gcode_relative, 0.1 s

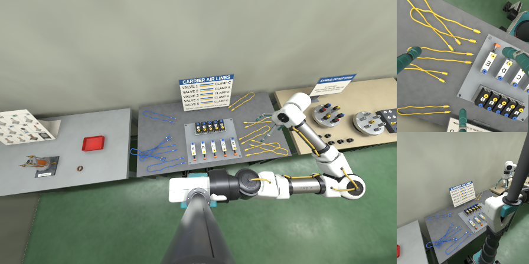R 337 -450 344, 0 0 -100, 0 100 0, 151, tips 0 -84 202, 70 40 203, -70 40 203. Base. Head -2 69. Camera 29 -14 1137, 36 -1 -93, -4 -100 -1

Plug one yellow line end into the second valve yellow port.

G91 G1 X-0.4 Y0.2 Z0.3 A0.0 B0.0 C0.0 S117.3
M100 (thumb) 0.0 3.2 0.2
M100 (index) -7.4 -3.9 1.2
M100 (middle) 7.4 -3.9 1.2
